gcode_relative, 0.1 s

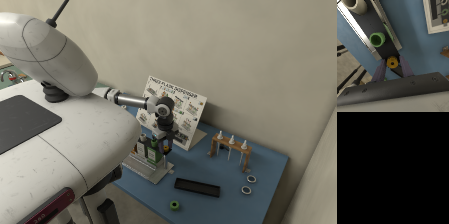R 560 -15 142, 0 1 -100, 96 -27 0, 37. Base. Camera -49 -482 852, 67 49 -56, 59 -81 -1

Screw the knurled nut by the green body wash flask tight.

G91 G1 X0.0 Y0.0 Z0.0 A0.0 B0.0 C11.3 S37.2
